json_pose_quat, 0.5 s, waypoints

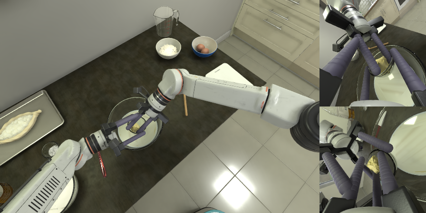R 709 129 162, -17 79 -59, 91 -11 -40, 38. L 717 107 181, 20 -96 -17, -87 -9 -49, 85. Camera 459 101 762, 44 -15 -89, -37 -93 -3
{"right": {"position": [0.709, 0.129, 0.162], "rotation": [0.411, -0.723, -0.525, -0.183], "gripper": 0.038}, "left": {"position": [0.717, 0.107, 0.181], "rotation": [0.262, 0.449, -0.620, 0.587], "gripper": 0.085}}

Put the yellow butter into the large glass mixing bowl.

{"right": {"position": [0.709, 0.134, 0.162], "rotation": [0.399, -0.727, -0.529, -0.179], "gripper": 0.035}, "left": {"position": [0.717, 0.106, 0.181], "rotation": [0.263, 0.449, -0.620, 0.588], "gripper": 0.076}}
